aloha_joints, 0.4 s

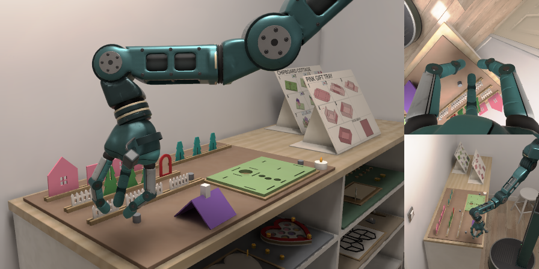R joints -55 40 49 15 -109 24, 350 434 909, 17 23 -96, 83 50 26, 28, tips 0 -23 153, 19 11 153, -19 11 153. Torso joints 792. Base. Camera -281 689 1193, 80 -55 -23, -57 -82 -1
[-0.963, 0.698, 0.857, 0.266, -1.911, 0.416, 0.19, 0.000, -0.023, 0.153, 0.019, 0.011, 0.153, -0.019, 0.011, 0.153, 0.792, 0.000, 0.000, 0.000]

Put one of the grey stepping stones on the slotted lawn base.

[-0.952, 0.703, 0.826, 0.053, -1.911, 0.080, 0.19, 0.000, -0.023, 0.153, 0.020, 0.011, 0.153, -0.020, 0.011, 0.153, 0.792, 0.000, 0.000, 0.000]
